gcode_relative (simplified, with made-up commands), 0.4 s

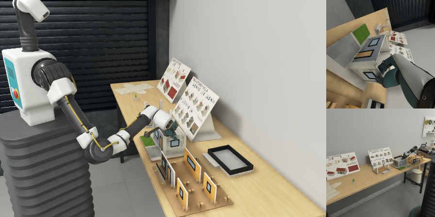R 516 -331 107, 53 -16 -83, 41 91 9, 9, tips 14 34 125, 23 58 126, 6 59 125, -11 43 56, -22 42 51. Base. Camera -355 -1246 788, 61 70 -38, 76 -65 0

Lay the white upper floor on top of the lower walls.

G91 G1 X0.5 Y-0.3 Z28.2 A0.0 B0.0 C0.0 S26.4
M100 (thumb) 1.0 -2.8 -0.1
M100 (index) -0.3 3.3 -0.5
M100 (middle) 0.0 2.0 -0.1
M100 (ring) 0.1 -1.3 4.3
M100 (little) -0.1 -1.2 2.5
